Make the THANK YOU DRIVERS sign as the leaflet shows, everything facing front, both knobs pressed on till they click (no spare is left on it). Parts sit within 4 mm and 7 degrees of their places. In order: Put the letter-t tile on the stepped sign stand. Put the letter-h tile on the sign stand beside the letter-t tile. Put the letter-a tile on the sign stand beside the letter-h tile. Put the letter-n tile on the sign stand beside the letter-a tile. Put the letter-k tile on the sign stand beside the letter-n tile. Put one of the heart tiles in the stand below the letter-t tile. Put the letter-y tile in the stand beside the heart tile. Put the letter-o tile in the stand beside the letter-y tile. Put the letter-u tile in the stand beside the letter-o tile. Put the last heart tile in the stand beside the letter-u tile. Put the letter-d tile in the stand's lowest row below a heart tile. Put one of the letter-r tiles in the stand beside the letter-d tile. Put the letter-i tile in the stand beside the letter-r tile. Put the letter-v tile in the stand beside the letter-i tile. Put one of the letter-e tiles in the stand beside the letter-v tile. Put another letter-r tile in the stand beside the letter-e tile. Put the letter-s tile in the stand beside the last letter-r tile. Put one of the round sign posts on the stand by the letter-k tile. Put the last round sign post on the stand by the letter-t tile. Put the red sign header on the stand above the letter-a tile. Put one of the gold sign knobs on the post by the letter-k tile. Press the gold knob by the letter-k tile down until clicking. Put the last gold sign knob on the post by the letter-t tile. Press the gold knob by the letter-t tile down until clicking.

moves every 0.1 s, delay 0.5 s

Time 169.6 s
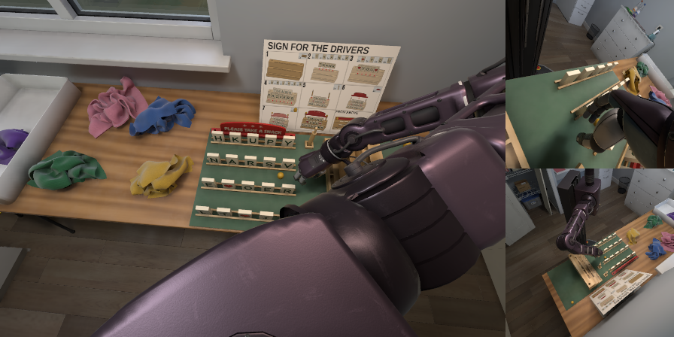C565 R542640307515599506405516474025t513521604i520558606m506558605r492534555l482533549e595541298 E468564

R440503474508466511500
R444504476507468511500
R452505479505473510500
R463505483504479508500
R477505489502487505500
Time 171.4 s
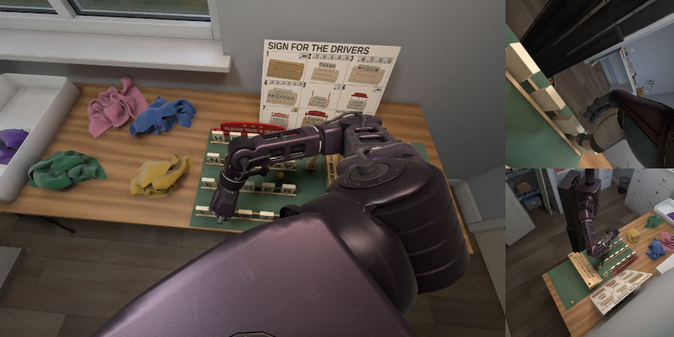C565 R477642285464593511488507401026t513520604i520558605m505559605r492534555l482533550e558593313 E468564

R500512499
R499513499
R499512499
R500509499
R500505499
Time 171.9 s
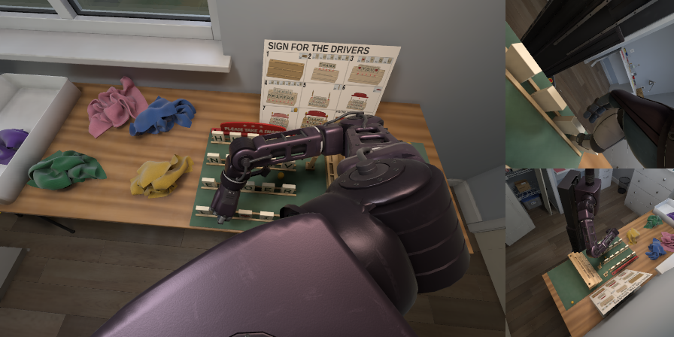C565 R478642285463592511488507401026t513520604i520558605m505559605r492534555l482533550e559593312 E468564

hold
hold
hold
Rt499502501i499498500m499498500
Rt499505500i499496499m499496499
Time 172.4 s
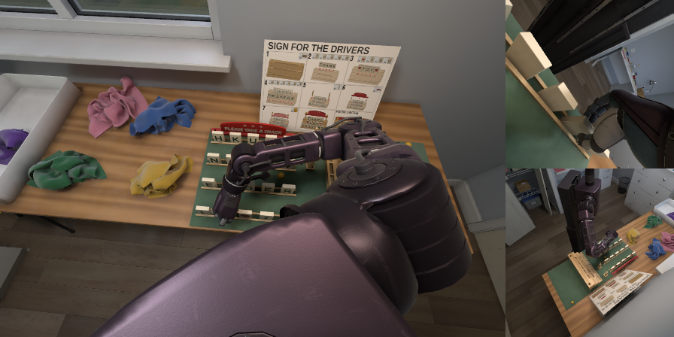C565 R478648285463592511488507401026t513520604i520558605m505559605r492534555l482533550e559595311 E468564

Rt500506500i499496499
Rt501507499i500496499m499496498
Rt501507499i500496499m499496498
Rt501506499i500496499m499496498
Rt501506499i500496499m500496498
Rt501506499i499496499m500496498
Rt500507498m500496498
